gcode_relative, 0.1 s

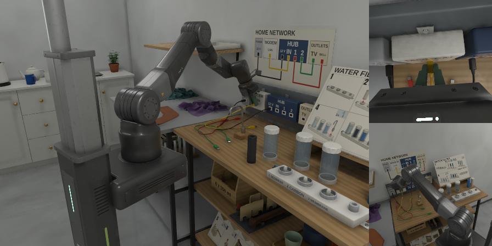R 849 32 909, 44 -14 -89, -29 -96 0, 14. Base. Camera -503 -806 1344, 66 68 -33, 71 -71 -3

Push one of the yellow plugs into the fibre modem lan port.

G91 G1 X0.0 Y0.0 Z0.0 A0.0 B0.0 C0.0 S27.7
